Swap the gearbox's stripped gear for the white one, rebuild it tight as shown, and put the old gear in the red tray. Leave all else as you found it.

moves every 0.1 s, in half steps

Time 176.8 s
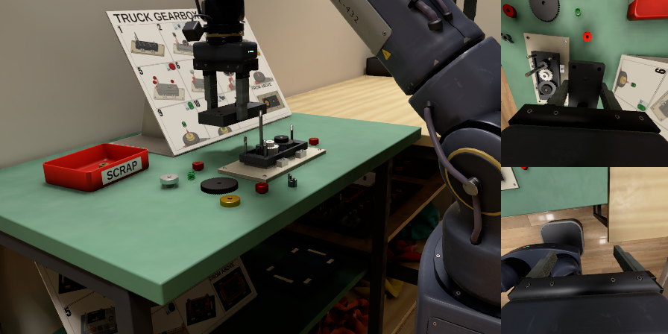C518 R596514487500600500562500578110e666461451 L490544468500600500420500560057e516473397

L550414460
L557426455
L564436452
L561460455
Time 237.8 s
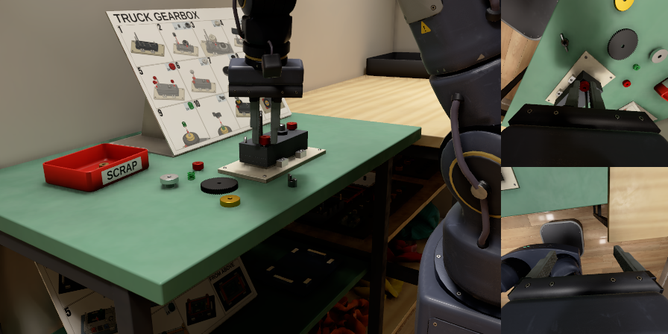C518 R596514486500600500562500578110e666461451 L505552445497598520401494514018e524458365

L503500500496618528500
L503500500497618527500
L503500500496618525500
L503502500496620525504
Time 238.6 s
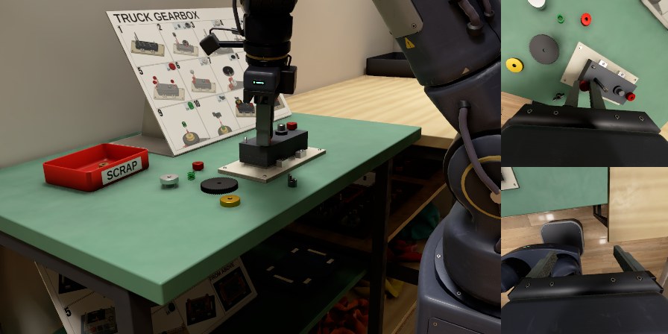C518 R596514487500600500562500578110e666461451 L505552445496598519523482596019e517463362

L502502499497608522500
L502502499498570514500
hold
hold
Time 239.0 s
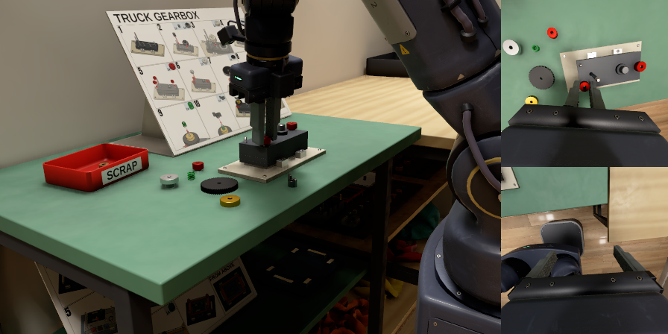C518 R596514487500600500562500578110e666461451 L505552445495598520577491563018e514464361

hold
L502502499500496497510
L503502498502490496505
L503502498501480494500
L502502499501466492500
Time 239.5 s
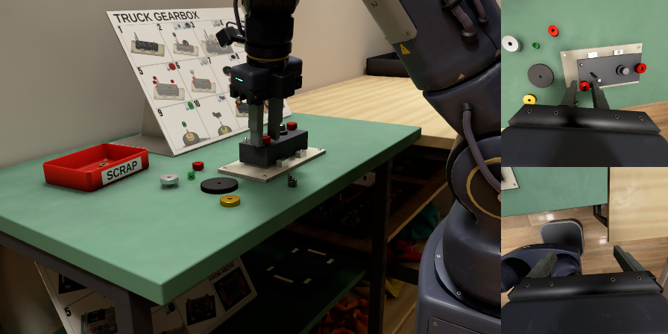C518 R596514487500600500562500578110e666461451 L505552445496598520572489568028e514464361

L502500499504432485500
L502498499505400479500
L502498499505388476500
L500498500505384476500
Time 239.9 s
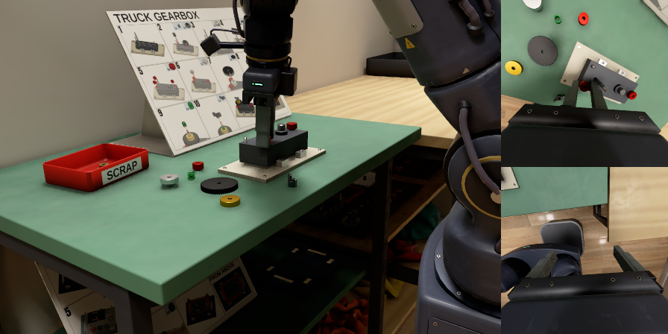C518 R596514487500600500562500578110e666461451 L505552445496598520516481597023e517462362

L500498497505382476500
L502498499505384476500
L502498499505386476500
L502498499505386476500
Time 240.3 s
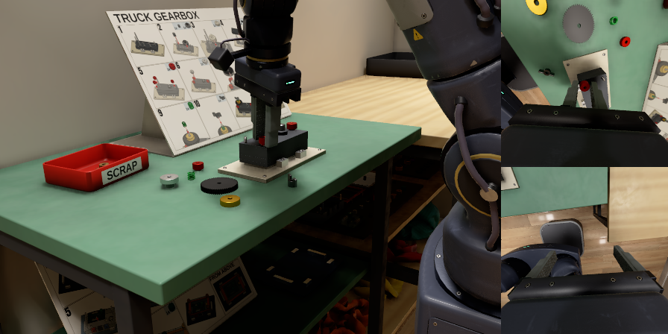C518 R596514487500600500562500578110e666461451 L505552445496598520435482574023e522460364

L502498499505382476500
L500500497505382476500
L500500497505386476500
L502498499507382475500
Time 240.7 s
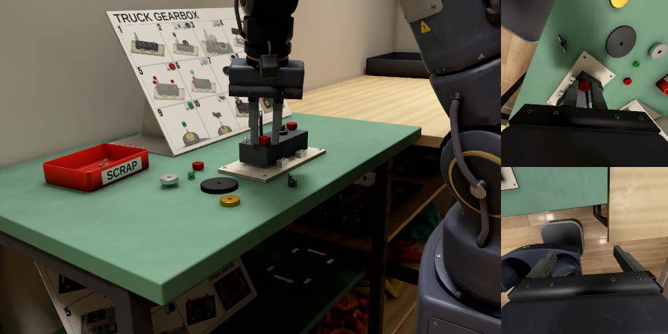C518 R596514487500600500562500578110e666461451 L505552445496598520400496498023e526458366

L502498499505384476500
L502498499505382476500
L502500499507384475500
L500500497507384475500
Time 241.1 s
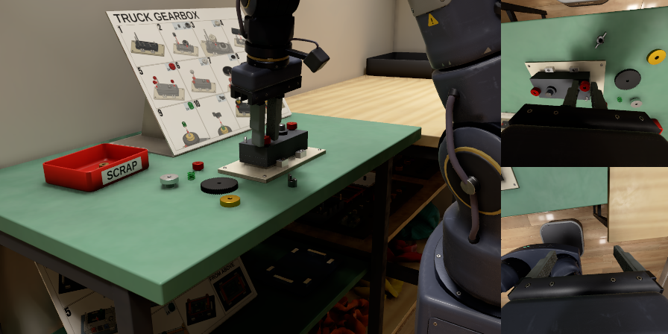C518 R596514487500600500562500578110e666461451 L505552445496598521436513424023e529456368

L500498497504382475500
L502498499504382475500
L502500499505386476500
L500500497505386476500
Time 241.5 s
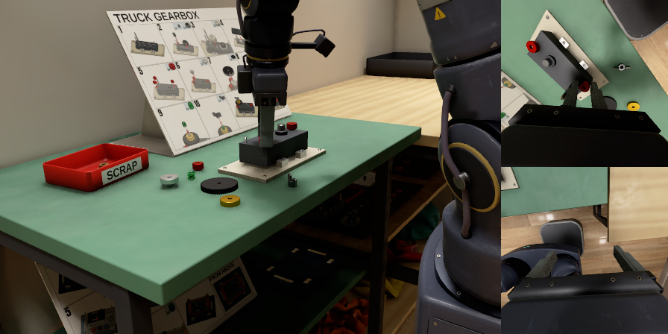C518 R596514487500600500562500578110e666461451 L505552445496598520518520404023e533455371

L500498497505382476500
L502498499506384478500
L502498499506384478500e514496509
L502498499506390478500
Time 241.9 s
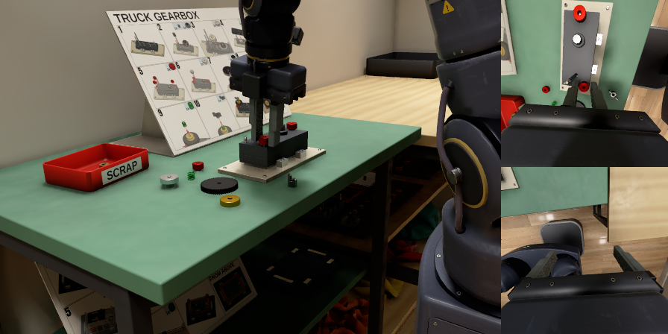C518 R596514487500600500562500578110e666461451 L505552445495598520586514452023e537454373

L499500498504430485500
L502500499501474494500
hold
hold
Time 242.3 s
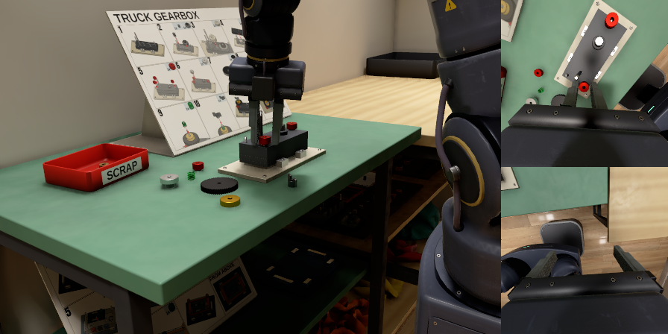C518 R596514487500600500562500578110e666461451 L505552445496598520598508482023e539454374

L499498498501506502491
L499498498501510502500
L500498497500520503500
L502500499498534507500
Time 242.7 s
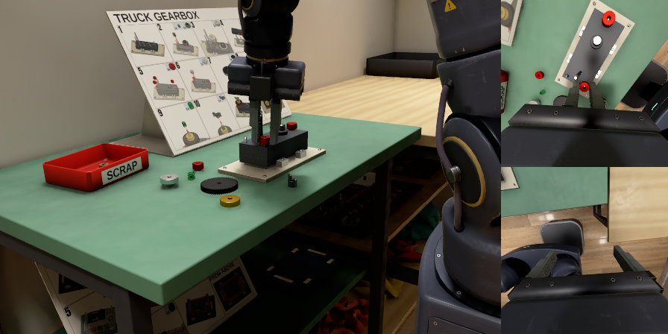C518 R596514487500600500562500578110e666461451 L505552445496598520596509474019e538454373

L502500499498566514500
L502500499497598522493
L500500497496614525500
L500500497496616525500
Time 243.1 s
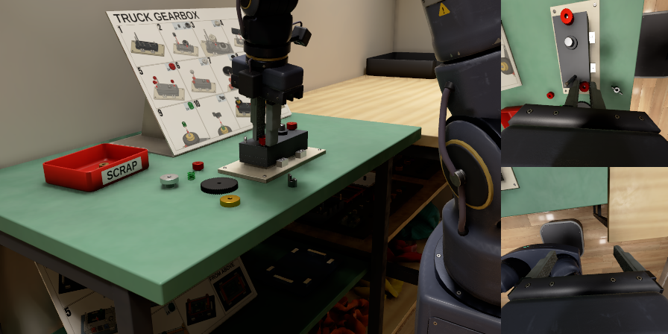C518 R596514487500600500562500578110e666461451 L505552445497598520561518422019e534455371

L499500498496614525500
L499500498497616527500
L499500498499618526500
L500500500498616524500
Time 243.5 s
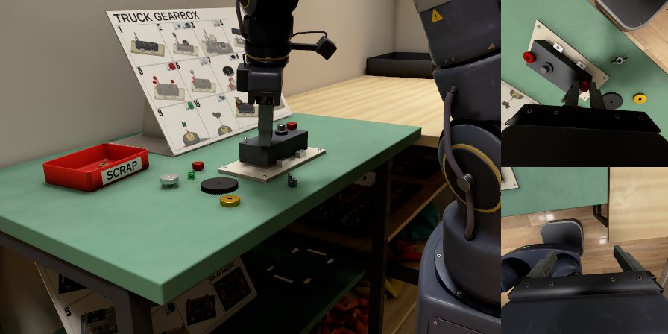C518 R596514487500600500562500578110e666461451 L505552445496598520478518404019e530456369

L500500500498616524500
L500500500496616525504
L500502500496616525500
L500502500495616524500
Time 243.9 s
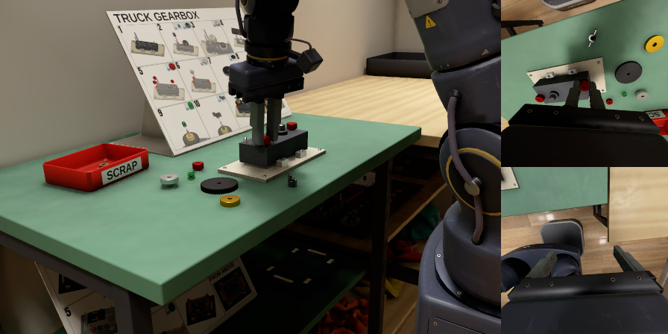C518 R596514487500600500562500578110e666461451 L505552445495598520412506453018e527457367

L500502500495618524500
L500502500495618524500
L500500500496620525500
L500500500496618525500
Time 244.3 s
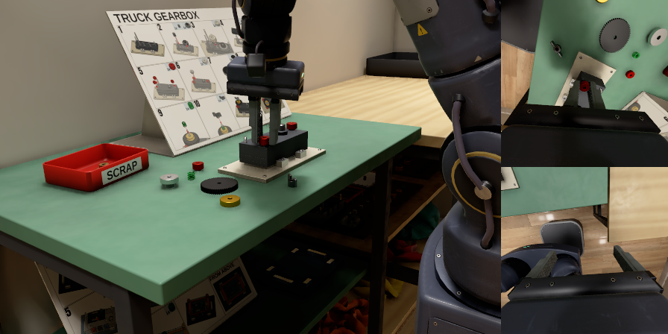C518 R596514487500600500562500578110e666461451 L505552445497598520408490537018e523459365

L502500499497616527500
L502502499497616527500
L502502499497616527500
L502502499496616525500
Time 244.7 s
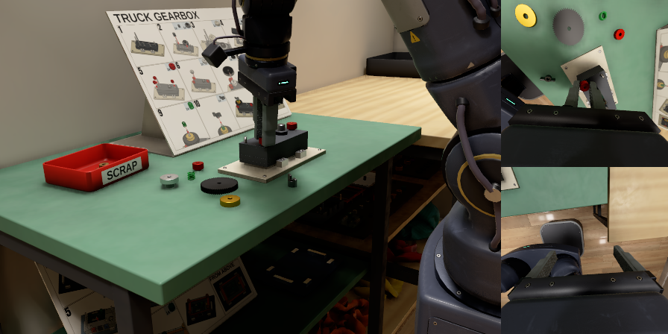C518 R596514487500600500562500578110e666461451 L505552445497598520469480593019e519461363

L502502499496616525500
L502502499496616525500
L502502499498616524500
L502502499497610522500
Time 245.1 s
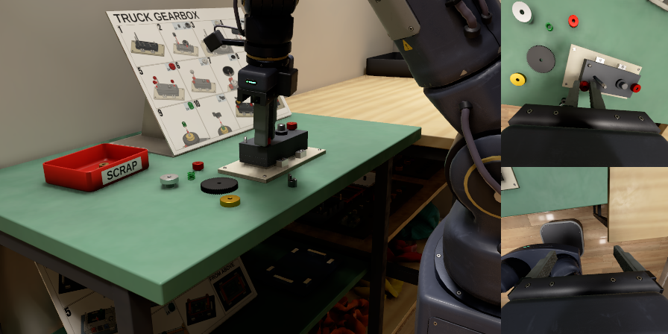C518 R596514487500600500562500578110e666461451 L505552445496598520552485584019e515464361

L502502499498570514500
L502502499498528504500
hold
hold
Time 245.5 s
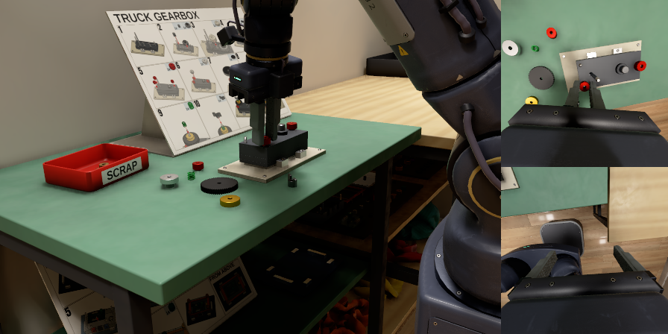C518 R596514487500600500562500578110e666461451 L505552445496598520577490563018e513465361

L502498499500500500500
hold
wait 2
L502500499502494499510
L502502499502488496505
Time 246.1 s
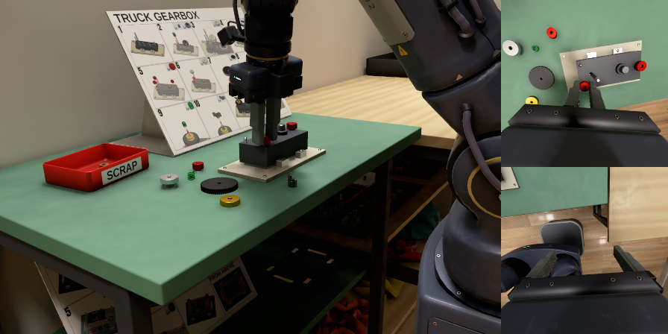C518 R596514487500600500562500578110e666461451 L505552445495598520576491564018e514465361

L502502499502480496500
L502502499502466493500
L502502499504434485500
L500500497506402478500
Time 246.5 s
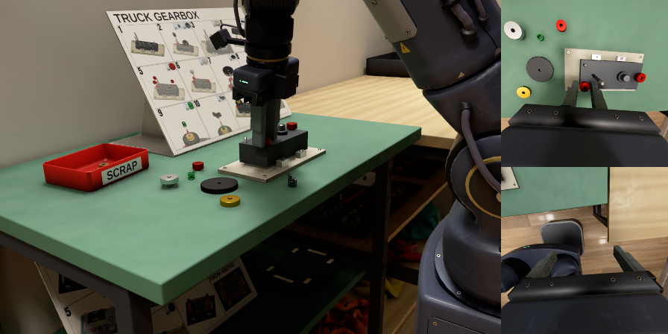C518 R596514487500600500562500578110e666461451 L505552445496598520555486582023e515464362

L500498497507388475500
L503498498505382476500
L502498499505382476500
L502498499505382476500
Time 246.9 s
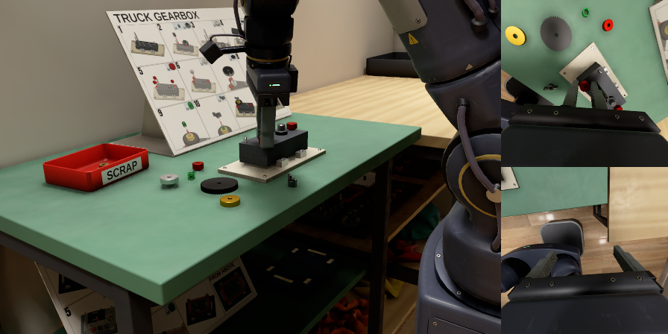C518 R596514487500600500562500578110e666461451 L505552445496598520484480597023e519461363

L502498499507382475500
L502498499507384475500
L500500497505384476500
L500500497504384475500
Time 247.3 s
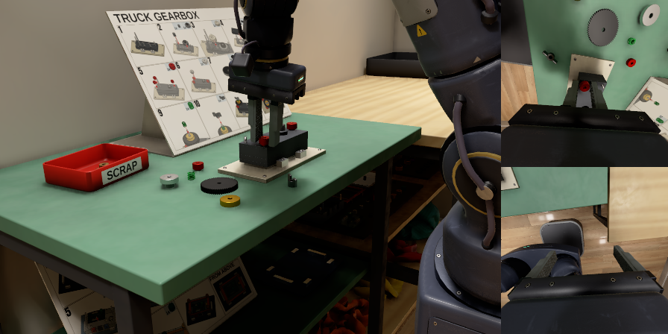C518 R596514487500600500562500578110e666461451 L505552445496598521409488539023e523459365

L502498499504384475500
L500498500505384476500
L502498499505384476500
L502498499505384476500
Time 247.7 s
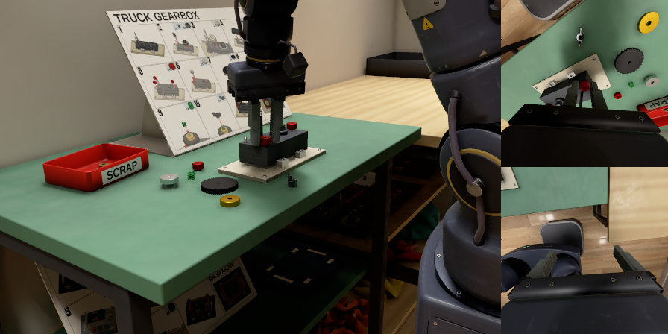C518 R596514487500600500562500578110e666461451 L505552445496598520410505458023e527457367

L500498497505382476500
L502500499505386476500
L502500499507382475500
L502500499505384476500
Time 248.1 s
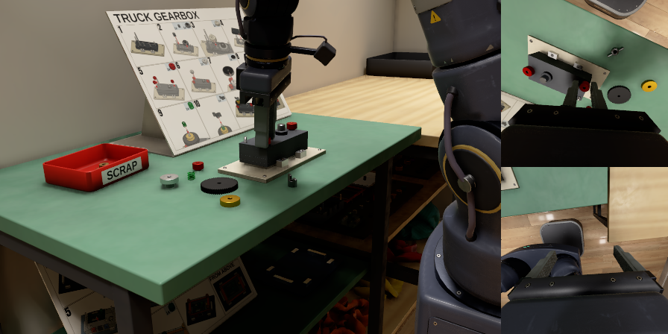C518 R596514487500600500562500578110e666461451 L505552445496598520475519405023e531456369

L500498497505384476500
L500498497505384476500
L500498497507384475500
L502500499507382475500
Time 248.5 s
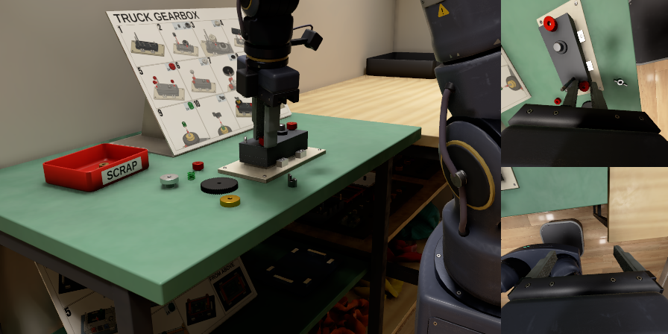C518 R596514487500600500562500578110e666461451 L505552445496598520558519421023e535454372

L502500499505384476500
L502498499503392478500
L499498498502432486500
L499498498502472496500
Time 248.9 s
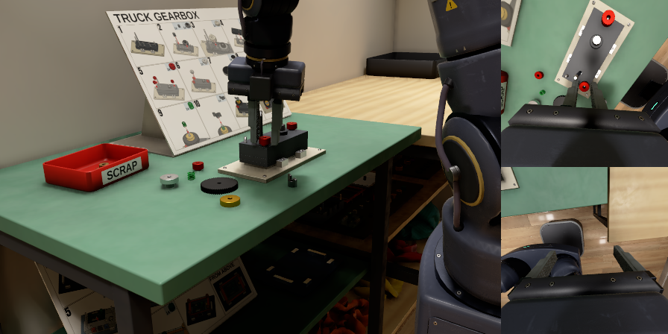C518 R596514487500600500562500578110e666461451 L505552445496598520598508479023e539454374

hold
hold
L502500499500506500491
L502500499498510501500
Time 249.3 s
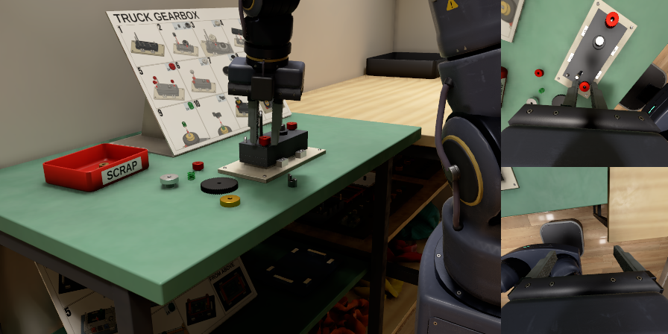C518 R596514487500600500562500578110e666461451 L505552445496598521598508480023e539454374

L502500499498520504500
L502500499500534507500
L502500499498566514500
L500500497495598521493
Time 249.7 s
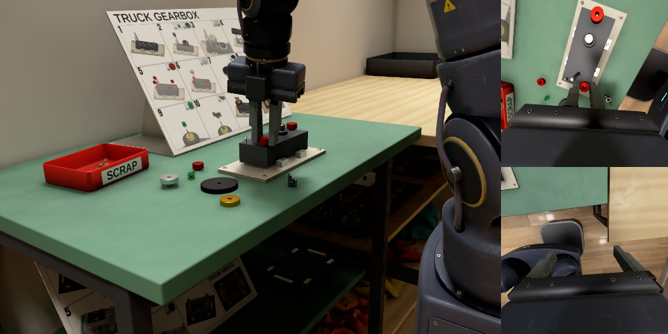C518 R596514487500600500562500578110e666461451 L505552445497598520588513454019e537454373

L502500499496612525504
L502500499497616527500
L500500497497616527500
L500500497496618525500
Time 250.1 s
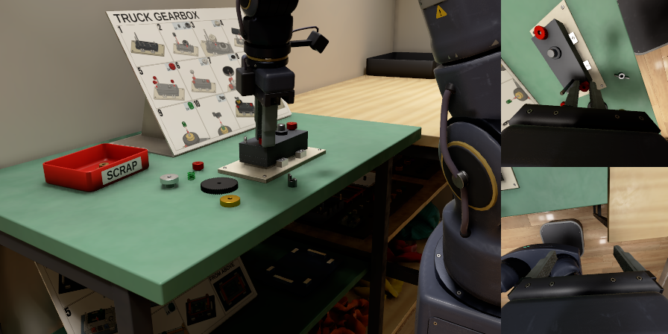C518 R596514487500600500562500578110e666461451 L505552445496598519521520404019e533455371

L502500499498616524500
L500500500498616524500
L500500500496618525500
L500500500496618525500
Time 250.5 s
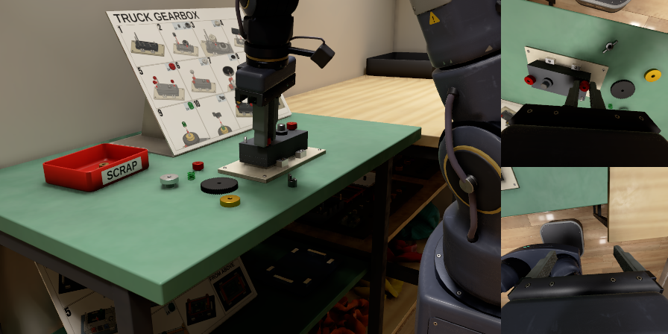C518 R596514487500600500562500578110e666461451 L505552445496598520440513421019e529456368

L502500499495618524500
L502502499497616522500
L502502499495618524500
L502500499496618525500
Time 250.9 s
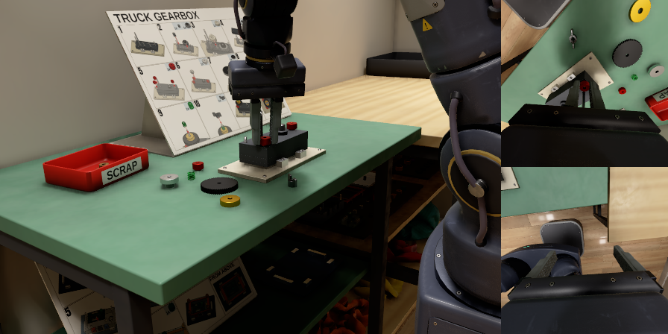C518 R596514487500600500562500578110e666461451 L505552445497598521400498494018e525458366

L502500499495618526500
L502500499495616526500
L502500499496616525500
L502500499496616525500
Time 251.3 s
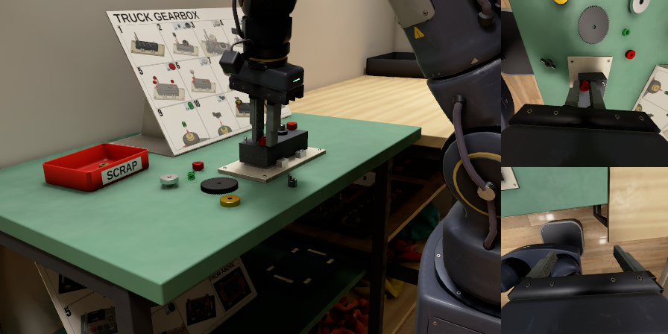C518 R596514487500600500562500578110e666461451 L505552445497598520432484571019e521460364

L502500499497618527500
L502500499497618527500
L502500499498618524500
L502502499498616524500
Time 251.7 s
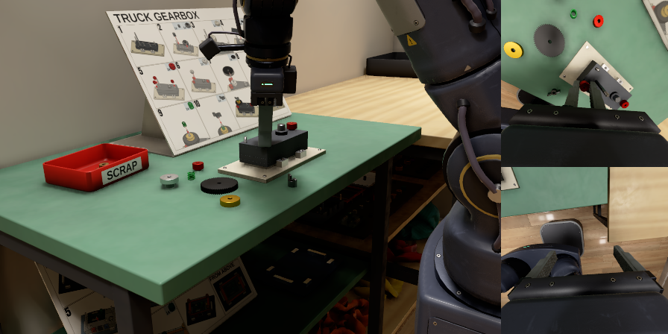C518 R596514487500600500562500578110e666461451 L505552445496598520513481597019e517462363

L502502499498614524500
L502502499497608522500
L502502499498570514500
L502502499499526506500
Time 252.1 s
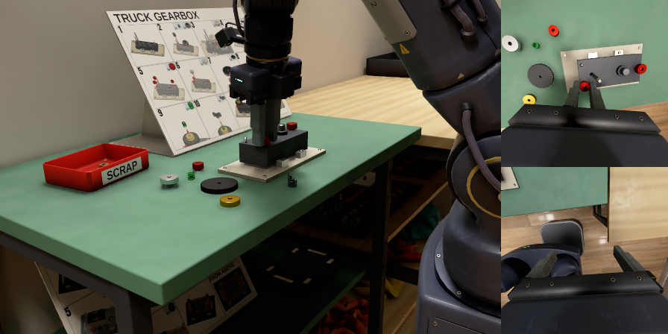C518 R596514487500600500562500578110e666461451 L505552445496598520576490565018e514464361

L502502499500504500500
hold
L502498499500500500500
hold
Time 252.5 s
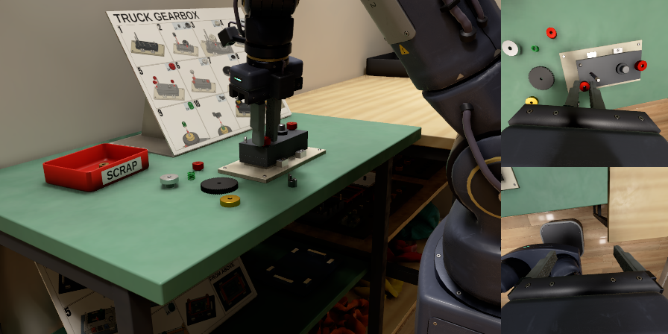C518 R596514487500600500562500578110e666461451 L505552445495598520578491562018e514464361

hold
hold
L502500499500494497510
L502502499502488496505
L502502499502480493500
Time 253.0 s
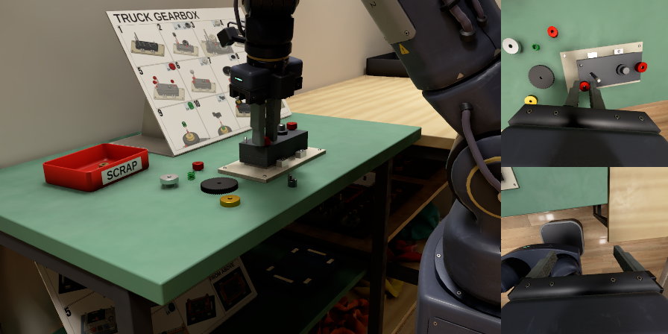C518 R596514487500600500562500578110e666461451 L505552445495598520575491566018e514464361

L502502499503466490500
L502500499504434485500
L502498499506402481500
L502498499506388478500
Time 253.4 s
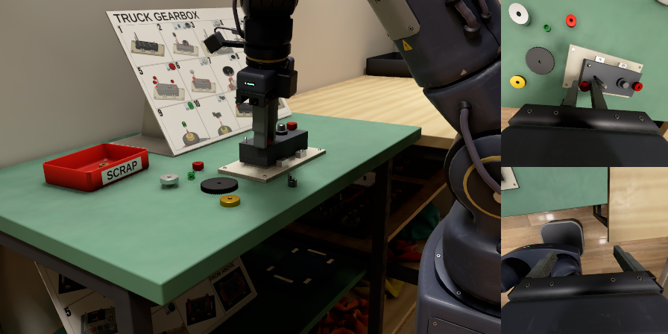C518 R596514487500600500562500578110e666461451 L505552445496598520537483591023e516463362

L500498497505384476500
L500498497507382475500
L502498499507384475500
L502500499505384476500
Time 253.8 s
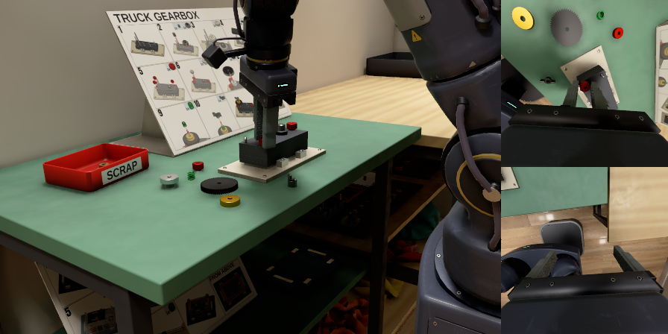C518 R596514487500600500562500578110e666461451 L505552445496598521453480586023e521460364

L500498500505384476500
L502498499505382476500
L500498497504382475500
L500500497505382474500
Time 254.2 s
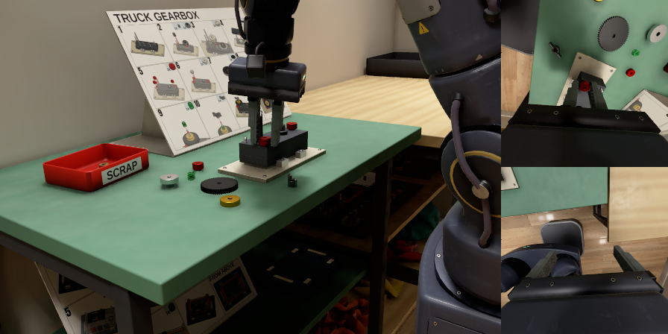C518 R596514487500600500562500578110e666461451 L505552445496598520402492519023e524458366

L502498499505386476500
L502498499505384476500
L502498499505382476500
L502500499507382475500
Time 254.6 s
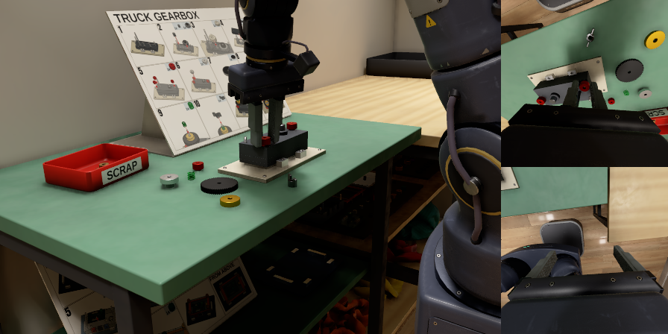C518 R596514487500600500562500578110e666461451 L505552445496598520421509439023e528457368

L502500499505382476500
L500498497504382475500
L500498497505384476500
L500500497505384476500
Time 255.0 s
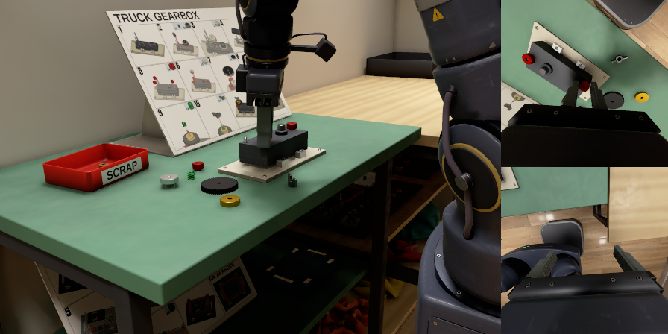C518 R596514487500600500562500578110e666461451 L505552445496598520496520402023e532455370

L502500499507384475500
L500498500507384475500
L502498499505382476500
L502498499505382476500
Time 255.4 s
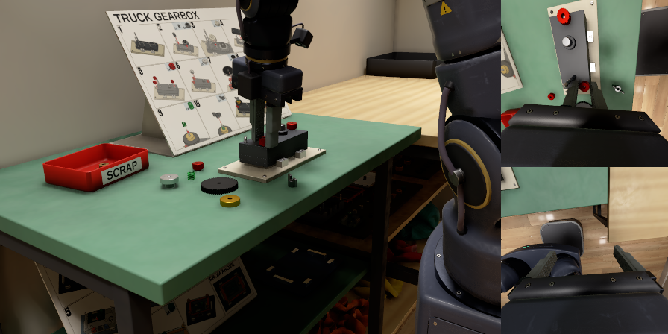C518 R596514487500600500562500578110e666461451 L505552445496598520574516434023e536454373

L502498499506390478500
L500500497502432486500
hold
L500498497500496500500
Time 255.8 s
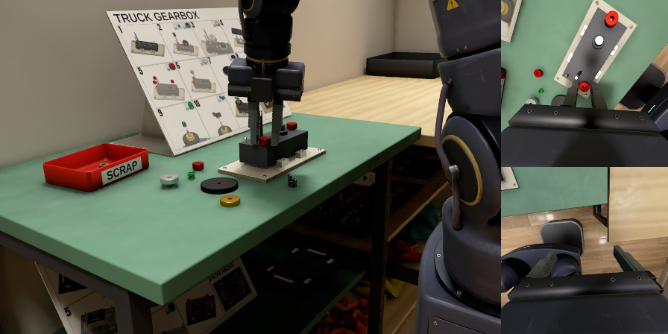C518 R596514487500600500562500578110e666461451 L505552445496598520598508481023e539454375

L502498499
hold
hold
hold
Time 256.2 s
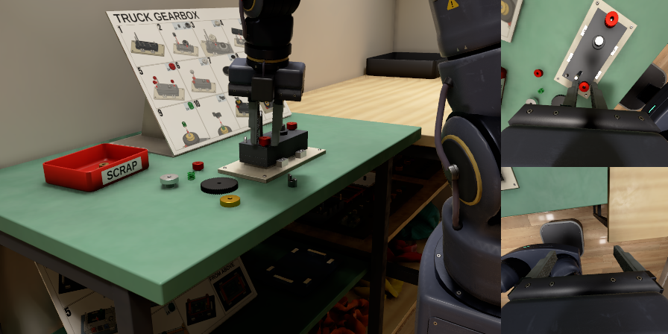C518 R596514487500600500562500578110e666461451 L505552445496598520598508481023e540453375

L500498497500504500487
L499498498501510502500
L500498500501518504500
L502500499498532507500
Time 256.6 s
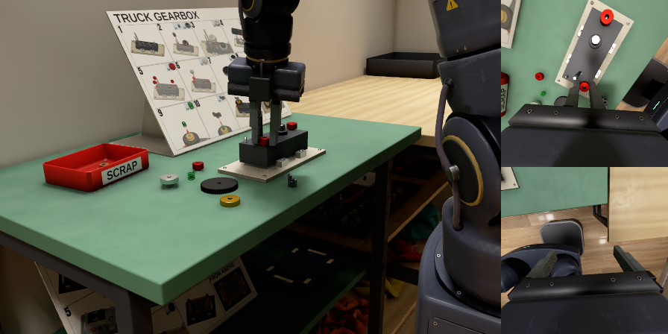C518 R596514487500600500562500578110e666461451 L505552445496598520595510471018e539454374

L502500499497564512500
L502500499497590520500
L500500497499580518500
L500500497498554514500
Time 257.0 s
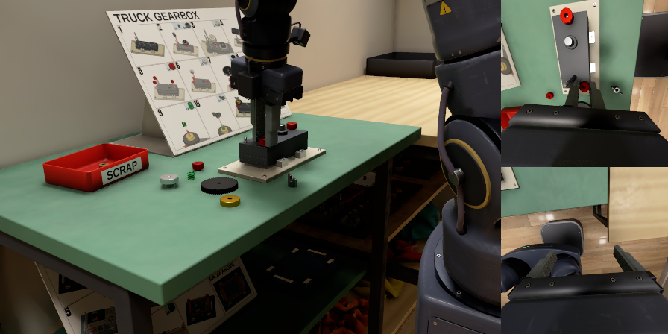C518 R596514487500600500562500578110e666461451 L505552445498598520566516427019e536454373

L500500497501540512500
L500500497501538512500
L499500498500538510500
L499500498500542510500
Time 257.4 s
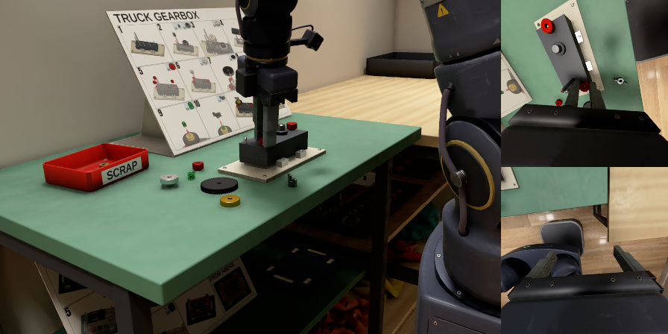C518 R596514487500600500562500578110e666461451 L505552445497598519541519411019e534455372

L499500498499568516500
L499500498499594523500
L500500500499608523500
L500500500498614524500
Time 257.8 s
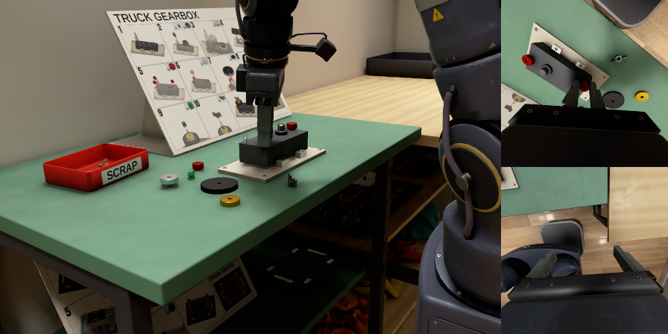C518 R596514487500600500562500578110e666461451 L505552445497598519473518405019e532456370

L500500500498616524500
L500502500498614524500
L500502500497612522500
L502502499497612522500
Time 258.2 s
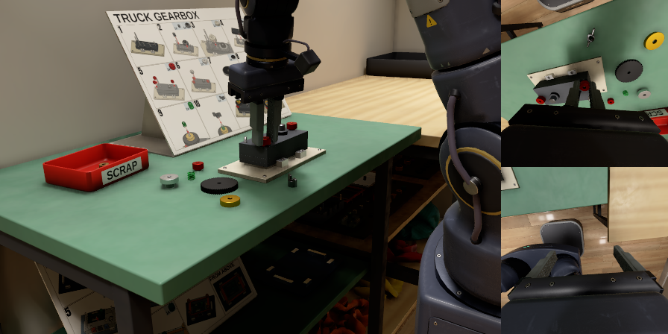C518 R596514487500600500562500578110e666461451 L505552445496598520410505456018e528457368

L502502499497614522500
L502502499495614524500
L502500499495612524500
L500500500496610525500
